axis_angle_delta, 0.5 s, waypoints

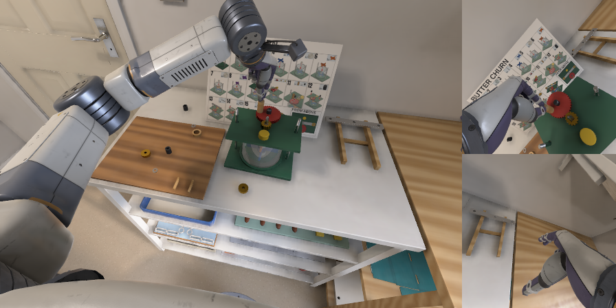R 530 -412 232, 0 0 -100, 89 -46 0, 96, tips 15 -13 123, 24 106 124, 6 106 125, -10 40 66, -21 39 60. L 615 31 203, 0 0 -100, -95 32 0, 0, tips 15 -38 125, 17 -51 125, 6 -44 74, -10 -40 66, -21 -39 59. Base. Head 12 51. Camera 125 16 532, 62 13 -77, 21 -98 0

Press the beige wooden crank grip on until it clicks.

right position: 0.0 0.0 0.0; thumb: 0.0 0.1 0.0; index: 0.0 -0.1 0.0; middle: 0.0 0.0 0.0; ring: 0.0 0.0 -0.1; little: 0.0 0.0 0.0
left position: 0.0 0.0 -2.0; rotation: 0.88 -0.48 -0.04 0.2; thumb: 0.6 -4.4 -2.7; index: 1.0 4.4 -3.1; middle: 0.1 0.0 -0.3; ring: 0.0 0.0 -0.3; little: 0.1 0.0 -0.3
base: 0.0 0.0 0.0
